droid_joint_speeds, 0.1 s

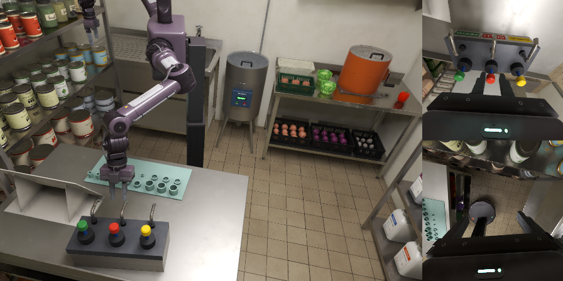R joints -35 144 46 99 -79 40 139, 483 -241 504, 0 0 -100, 0 -100 0, 110. L joints 70 114 -90 83 -61 -6 -37, 208 765 288, 4 35 -94, -99 12 0, 30. Torso joints 899. Base. Camera -27 1449 1109, -10 -77 -63, -99 9 6

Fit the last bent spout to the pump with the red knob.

[0.00, 0.00, 0.00, 0.00, 0.00, 0.00, 0.00, 0.00, -0.02, 0.06, 0.17, 0.07, -0.15, -0.01, 0.01, 0.65, 0.000, 0.000, 0.000, 0.00]
